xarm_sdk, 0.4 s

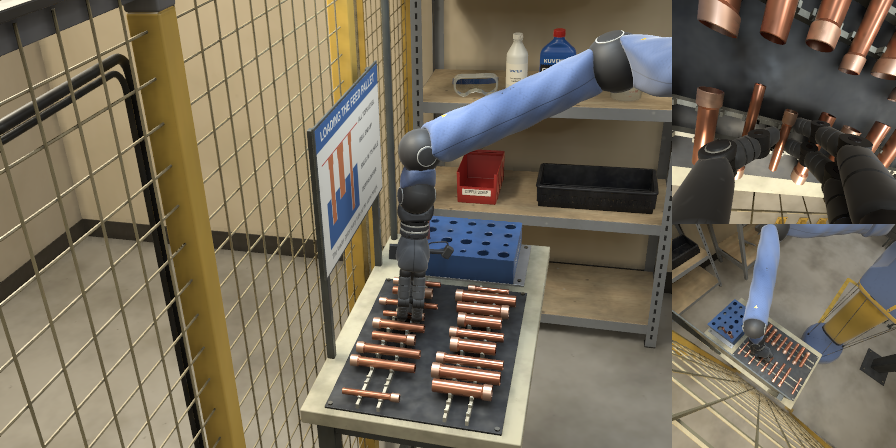R 846 -201 26, 0 18 -98, -51 84 15, 9, tips 0 -16 176, 15 20 178, -15 11 178. Base. Camera 140 1022 976, 52 -72 -46, -83 -55 -7
arm.set_servo_cartesian([846.4, -200.8, 26.1, 171.1, 5.4, -149.5])
arm.set_gripper_position(50)
arm.move_thumb(0.0, -16.2, 176.4)
arm.move_index(15.2, 20.0, 177.9)
arm.move_middle(-15.2, 10.6, 177.9)
base.move(0.0, 0.0, 0.0)

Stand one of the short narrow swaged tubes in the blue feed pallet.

arm.set_servo_cartesian([845.7, -203.9, 43.0, 171.1, 5.5, -149.5])
arm.set_gripper_position(0)
arm.move_thumb(0.0, 1.7, 168.1)
arm.move_index(15.2, 6.4, 172.7)
arm.move_middle(-15.2, -3.4, 171.9)
